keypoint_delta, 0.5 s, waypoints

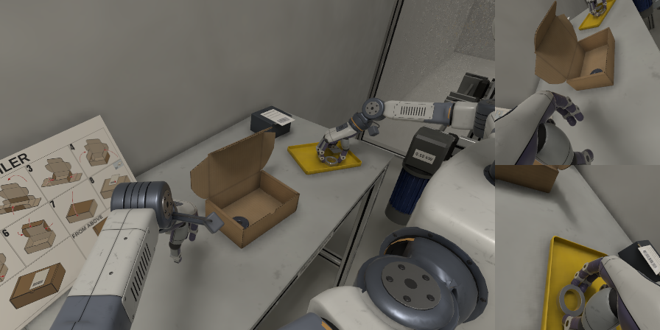R 338 657 1001, 0 100 -1, -99 0 11, 40, tips 15 18 124, 24 73 125, 6 72 125, -10 40 64, -21 40 58. L -94 538 474, -1 100 0, -20 0 -98, 44, tips 15 -17 124, 24 -76 125, 7 -76 125, -10 -40 66, -22 -40 59. Base. Camera 675, 4 57 82, 100 -7 0

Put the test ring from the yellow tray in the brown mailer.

R494455495483500498516500502t502521496i499488498m499491498r500500494l500500497 L500500500t500500500i500501500r499500500l500500500
